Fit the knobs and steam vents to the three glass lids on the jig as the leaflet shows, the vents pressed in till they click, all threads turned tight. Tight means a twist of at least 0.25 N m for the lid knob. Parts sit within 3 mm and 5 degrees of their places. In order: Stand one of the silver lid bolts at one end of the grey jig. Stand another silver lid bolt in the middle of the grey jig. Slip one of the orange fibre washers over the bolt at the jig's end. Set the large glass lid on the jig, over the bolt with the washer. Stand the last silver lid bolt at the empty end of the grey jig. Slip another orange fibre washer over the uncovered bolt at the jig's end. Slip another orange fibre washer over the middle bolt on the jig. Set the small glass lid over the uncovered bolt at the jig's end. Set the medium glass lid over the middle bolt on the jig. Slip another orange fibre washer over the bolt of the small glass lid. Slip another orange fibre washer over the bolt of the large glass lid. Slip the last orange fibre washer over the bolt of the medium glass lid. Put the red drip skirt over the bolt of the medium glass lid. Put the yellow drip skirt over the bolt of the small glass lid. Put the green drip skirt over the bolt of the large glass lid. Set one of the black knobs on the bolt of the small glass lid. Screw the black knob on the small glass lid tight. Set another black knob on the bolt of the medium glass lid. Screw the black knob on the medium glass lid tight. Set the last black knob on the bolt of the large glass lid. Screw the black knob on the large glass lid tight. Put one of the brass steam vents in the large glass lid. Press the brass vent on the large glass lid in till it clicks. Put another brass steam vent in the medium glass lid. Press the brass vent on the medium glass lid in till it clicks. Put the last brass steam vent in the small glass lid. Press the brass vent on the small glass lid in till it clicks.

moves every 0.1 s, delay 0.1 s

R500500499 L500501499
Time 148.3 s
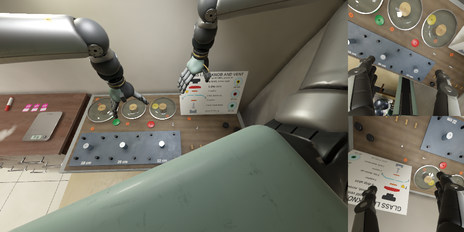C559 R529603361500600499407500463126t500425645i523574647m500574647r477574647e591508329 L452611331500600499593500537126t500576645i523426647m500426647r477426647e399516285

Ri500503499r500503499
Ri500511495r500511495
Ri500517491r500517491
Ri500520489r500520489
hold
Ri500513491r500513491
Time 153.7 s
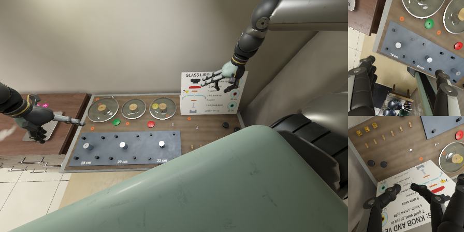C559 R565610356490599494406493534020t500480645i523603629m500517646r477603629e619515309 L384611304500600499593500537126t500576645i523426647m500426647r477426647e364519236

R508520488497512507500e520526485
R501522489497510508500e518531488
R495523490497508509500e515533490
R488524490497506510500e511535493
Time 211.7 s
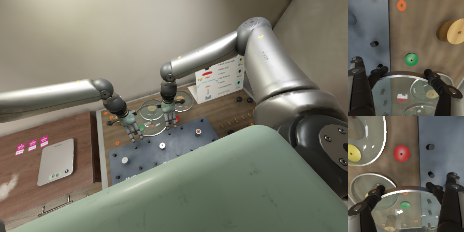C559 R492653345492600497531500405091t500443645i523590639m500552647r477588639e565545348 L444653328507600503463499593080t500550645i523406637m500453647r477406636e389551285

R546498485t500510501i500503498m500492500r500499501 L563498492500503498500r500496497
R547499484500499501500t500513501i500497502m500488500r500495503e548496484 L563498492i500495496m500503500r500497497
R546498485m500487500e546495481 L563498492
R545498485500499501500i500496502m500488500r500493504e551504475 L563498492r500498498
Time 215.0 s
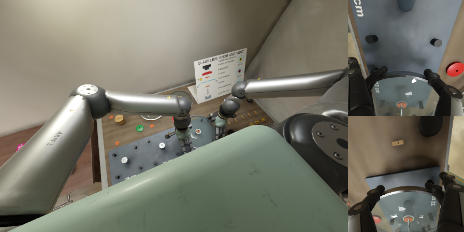C559 R563665329493600497527499404090t500442645i523578645m500550647r477587640e626553309 L515666314507600503466499594081t500550645i523400632m500451647r477403634e443565303

L508502500
hold
hold
R491500496 L508499500
R492497496 L508497500
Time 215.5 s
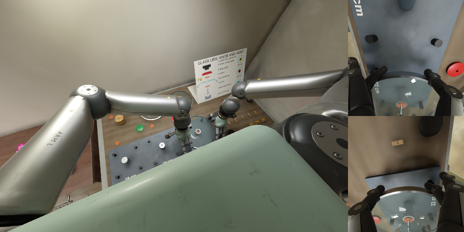C559 R563665329492600497527499404089t500443645i523578645m500549647r477588640e626553309 L515666314507600503466499594081t500550644i523400632m500451647r477402634e443565303

R491494496 L508494500
R491491496 L508490500
R491491496 L508490499
R491492496 L509492499
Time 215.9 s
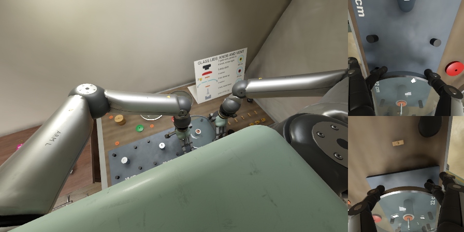C559 R563664328493600497527499404088t500443645i523578645m500549647r477587640e627553308 L515664314507600503466500594081t500550645i523400632m500451647r477402634e443564303

L509494500
hold
hold
hold
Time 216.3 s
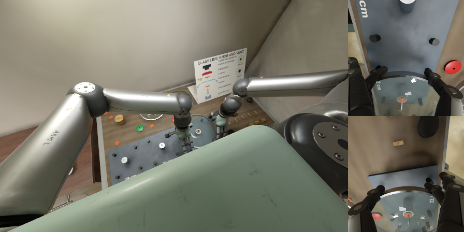C559 R563662329493600497527499404088t500443645i523578645m500549647r477587640e627552307 L515662314507600503466500594081t500550645i523400632m500451647r477402634e442563303

hold
R491501495 L508500500
R491503495 L508503499
R492504495 L509504499
R492504495 L509504499
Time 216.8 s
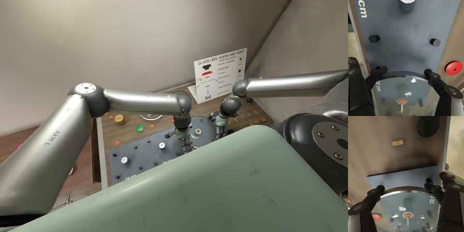C559 R563663328493600497527499404088t500443645i523578645m500549647r477587640e627552308 L515664313507600503466500594081t500550645i523400632m500451647r477402634e443564303

R491504496 L508502500
R491503496 L508501500
R491502496 L508501500
R492502496 L509501500
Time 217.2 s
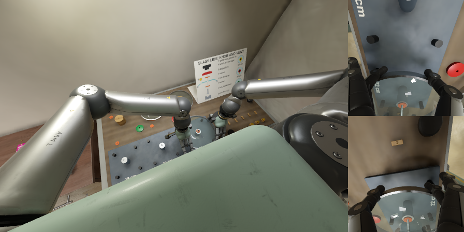C559 R563665328493600497527499404088t500443645i523578645m500549647r477587640e626553309 L515666313507600503466500594081t500550645i523400632m500451647r477402634e443565303

R492502496 L509502500
R492503495
L508502500
hold
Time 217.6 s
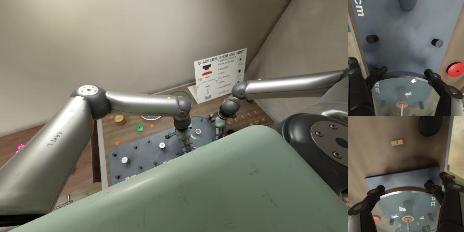C559 R563666329492600497527500404088t500443645i523578645m500548647r477588640e627553309 L515666314507600503466499594081t500550644i523400632m500451647r477402633e443566303

hold
R492500496 L508499500
R492498496 L508497500
R491494496 L508494500
R491491495 L508491499500502499500
R491491495 L508490499
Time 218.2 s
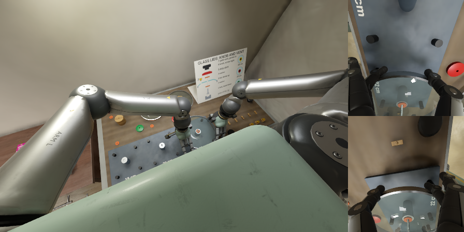C559 R563665328492600497527499404088t500443645i523578645m500548647r477587640e627553308 L515665313507600503466500594082t500551644i523400632m500451647r477402633e443565303

R491493496 L509491500
hold
R491497497
hold
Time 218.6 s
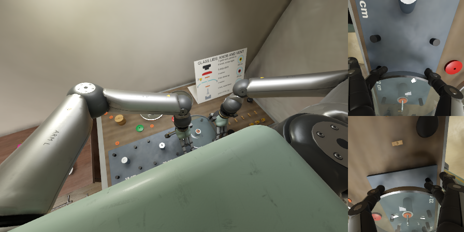C559 R563662328493600497527499404088t500443645i523578645m500548647r477587640e627552307 L515663314507600503466500594082t500551644i523400632m500451647r477402633e442564303

R491498496
L508497499
hold
L508498500
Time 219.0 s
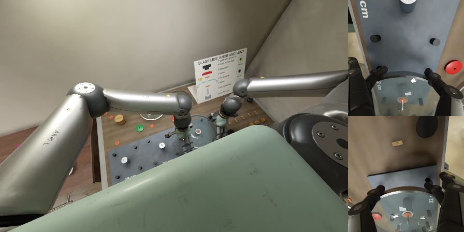C559 R563662328493600497527499404088t500443645i523578645m500548647r477587640e627552307 L515662313507600503466500594082t500551644i523400632m500451647r477402633e442564303

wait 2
R492501496 L509500500
R493503497 L510502500
R493504497 L510504501
R493505497 L510504501
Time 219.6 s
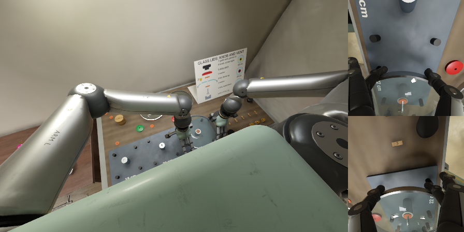C559 R564663328493600497527499404088t500443645i523578645m500548647r477587640e627553307 L515663313507600503466500594082t500551644i523400632m500451647r477402633e443564303

R493504496 L510503500
R492502496 L509502499
R491502496 L508501499
R491502496 L508501500
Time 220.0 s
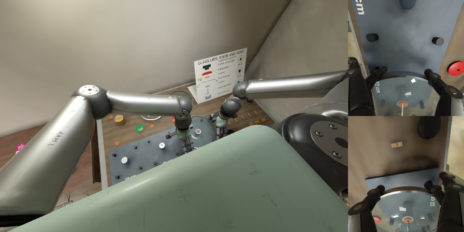C559 R564665328493600497527499404088t500443645i523578645m500548647r477587640e627553308 L516666314507600503466500594082t500551645i523400632m500451647r477402633e444566303

R491502496 L508502500
R492503496 L508503500
hold
hold
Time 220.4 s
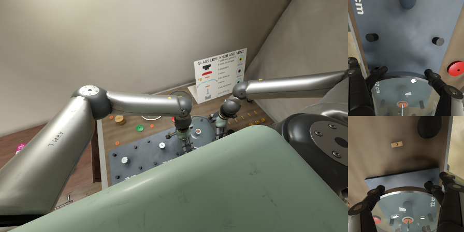C559 R564666329492600497527499404088t500443645i523578645m500548647r477588640e627553308 L516666314507600503466500594082t500551644i523400632m500451647r477402633e444566303

R491500496 L508500500
R492497496 L508497500
R492494496 L508494500
R491491496 L508491499
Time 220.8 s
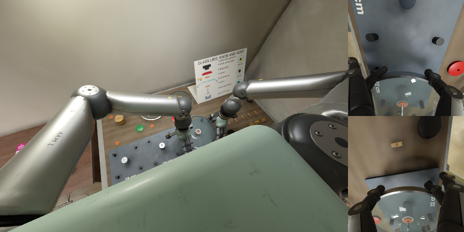C559 R564665328492600497527499404088t500443645i523578645m500548647r477587640e627553307 L516665314507600503466500594082t500551644i523400632m500451647r477402633e443566303

R491491496 L508490499
R491493496 L508492499
L508495500
hold
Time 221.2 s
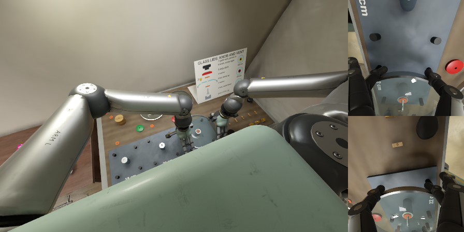C559 R564662328493600497527499404088t500443645i523578645m500548647r477587640e628553307 L516663314507600503466500594082t500551644i523400632m500451647r477402633e443564303

R491498496
R491498496
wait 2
R491501496 L508500499
R491503495 L508502498
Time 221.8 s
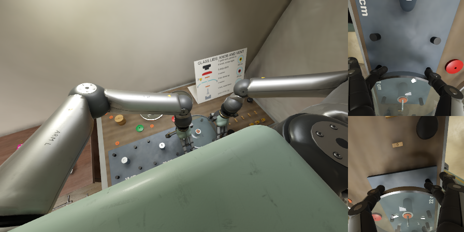C559 R564662328493600497527499404088t500443645i523578645m500548647r477587640e628553306 L516663314507600503466500594082t500551644i523400632m500451647r477402633e443564303

R491504494 L508503498
R491504495 L508503499
R491503496 L508503499
R491502496 L508502499
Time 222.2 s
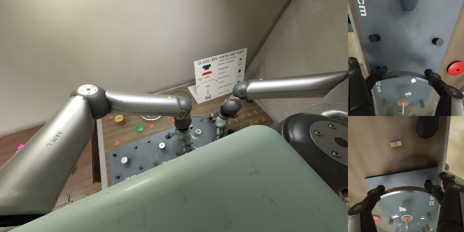C559 R564665328493600497527499404088t500443645i523578645m500548647r477587640e627553307 L515665313507600503466500594082t500551644i523400632m500451647r477402633e443565303

R491502496 L508501500
R491502496 L508501500
R491502496 L508502500
R492502496
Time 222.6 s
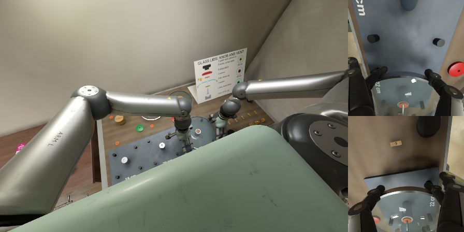C559 R564666328493600497527499404088t500443645i523578645m500548647r477588640e627553308 L515666313507600503466500594082t500551644i523400632m500451647r477402633e443566303

R492503496500498501500 L508502500
hold
hold
R492500496 L508500500
R492497496 L508497500
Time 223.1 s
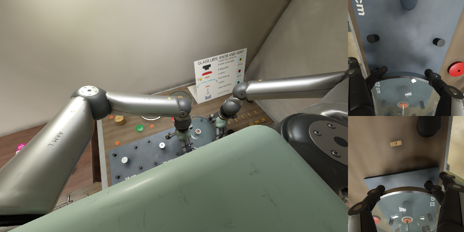C559 R564666328492600497527500404088t500443645i523578645m500548647r477588640e627553308 L516666313508600503466499594082t500551644i523400632m500452647r477402633e443566303

R491494496 L508494500
R491492496 L508490499
R491491495 L508490499
R491492496 L508492499
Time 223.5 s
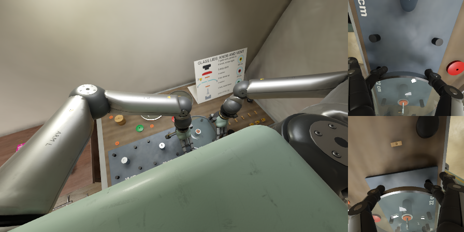C559 R564663327493600497527499404088t500443645i523578645m500548647r477588640e627553307 L515664313507600503466500594082t500551644i523400632m500451647r477402633e443565303

hold
hold
hold
hold
hold
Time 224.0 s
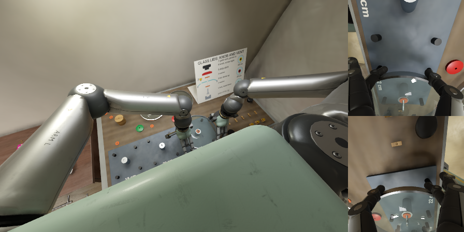C559 R564662328493600497527499404088t500443645i523578645m500548647r477588640e628553306 L515663313507600503466500594082t500551644i523400632m500451647r477402633e443564303

R491500497 L508500501
R491503498 L508502502
R491504499 L507503502
R490504499 L507504502
R490504498 L507503501
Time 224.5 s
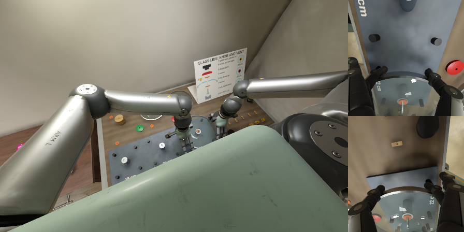C559 R564664328493600497527499404088t500443645i523578645m500548647r477588640e627553307 L515664314507600503466500594082t500551644i523400632m500451647r477402633e443565303

R491503496 L508502500
R492502496 L509501500
R492502496 L509501500
L508502500
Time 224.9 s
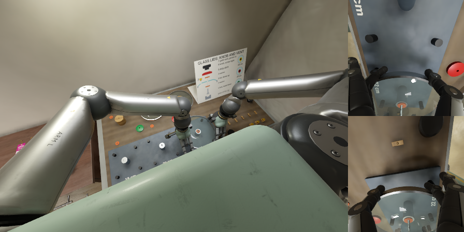C559 R563666329493600497527499404088t500443645i523578645m500548647r477588640e627553308 L515666314507600503466500594082t500551644i523400632m500451647r477402633e443566303

R492503496 L508503500
R492503497
hold
Lr500498498
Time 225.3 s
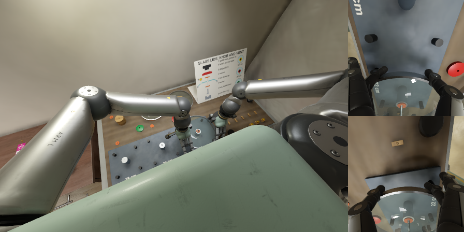C559 R564666329492600497527499404087t500443645i523578645m500548647r477588640e627553309 L515666314508600503466500594082t500551644i523400632m500452647r477401633e443566303

hold
R492502496 L508501500
R492500496 L508499500
R492498496 L508497500
R491495496 L508494500t500502501m500497500
R491491496 L508491500
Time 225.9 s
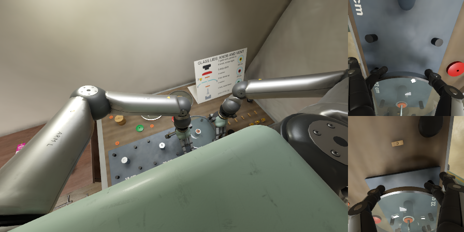C559 R563665329492600497527499404087t500443645i523578645m500548647r477588640e627553308 L515665314507600503466500594082t500551644i523400632m500451647r477401633e443566303

R491490496 L508490499t500496501m500503500
R491493496 L508492499
R492496496 Lt500501500m500499500
L508497500
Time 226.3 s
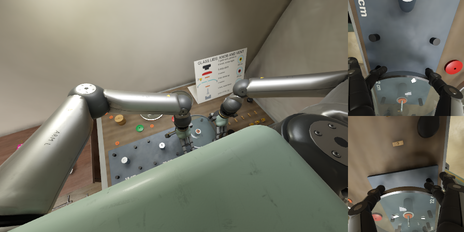C559 R563663329492600497527499404087t500443645i523578645m500548647r477588640e627553307 L515663314507600503466500594085t500553645i523400632m500450647r477402633e442564303

hold
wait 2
R492501495 L508500499
R493503495 L508502499
R493504495 L509504499
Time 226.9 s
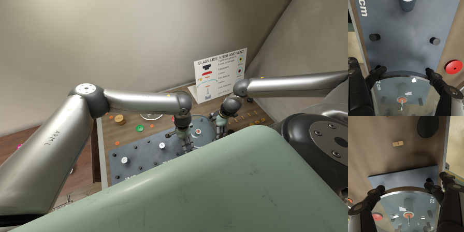C559 R563663328492600498526500404087t500443645i523578645m500548647r477588640e628553307 L515663314507600503466500594088t500555645i523400632m500449647r477402633e443564303

R492504495 L508504498
R492503495 L508503499
R492502496 L508502499
R492502496 L508501500
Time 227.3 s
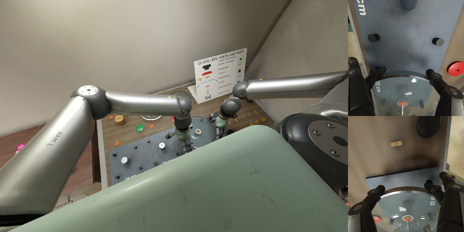C559 R564665328493600498526500404087t500443645i523578645m500548647r477587640e627553307 L516665313507600502466500594088t500555645i523400632m500449647r477402633e443566303

R492502496 L508501500
R492501496 L507501500
R491500496 L507500500
R491500496
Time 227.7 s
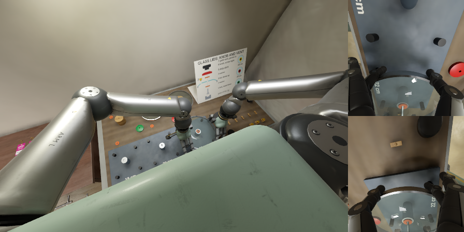C559 R564666328493600498526500404087t500443645i523578645m500548647r477587640e627554308 L516667313507600502466500594088t500555645i523400632m500449647r477402633e443567303

hold
hold
hold
R492500496 L508500500
R492502496 L508501500
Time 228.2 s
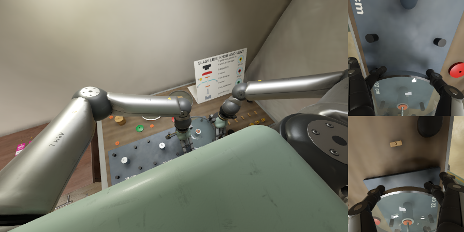C559 R564667328493600498526500404087t500443645i523578645m500548647r477587640e627554308 L516667313507600503466500594088t500555645i523400632m500449647r477402633e443567303

R492504496 L507503500
R491505497 L507505500
R491505497 L507505500
R492505496 L508505500
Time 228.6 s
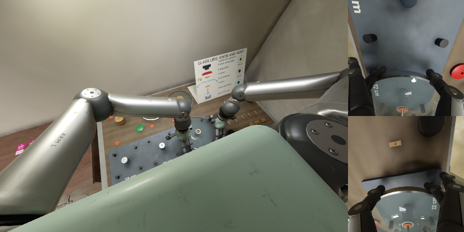C559 R564669328493600497527499404087t500443645i523578645m500548647r477587640e626554309 L516669313507600503466500594088t500555645i523400632m500449647r477402633e444568302

R492504496 L508504499e507499500
R492503496 L508502499e508496501
Le507497501
hold
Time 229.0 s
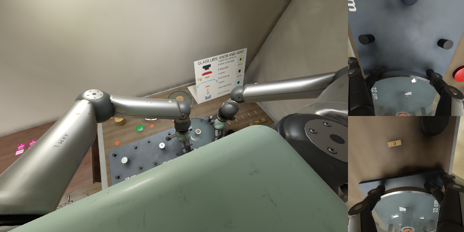C559 R564671328493600497527500404086t500444645i523578645m500547647r477587640e625555310 L516671313507600503466500594089t500555645i523400632m500449647r477402634e444569302

hold
Rt500508500i500499501m500497500r500493504
Rt500506500i500501500m500500501r500494503
Rt500504500i500505498m500503500r500497502
R493499497i500508496m500503500r500501500 L506498500
